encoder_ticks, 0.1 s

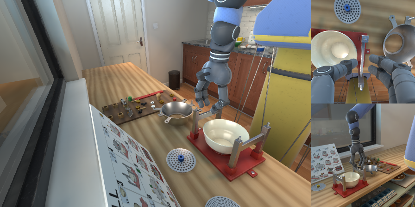R joints 101 20 -122 118 -65 -3 -79, 599 -59 151, -1 -8 -100, -11 -99 8, 26, tips 0 -25 176, 15 24 178, -15 24 178. Torso joints 920. Base. Camera 1030 261 455, -44 -75 -49, -84 54 -6
3192,2273,657,3388,1309,2010,1147,26,0,-25,176,15,24,178,-15,24,178,920,0,0,2048

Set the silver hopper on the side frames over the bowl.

3199,2277,660,3392,1306,2017,1147,62,0,-46,176,15,45,178,-15,45,178,920,0,0,2048
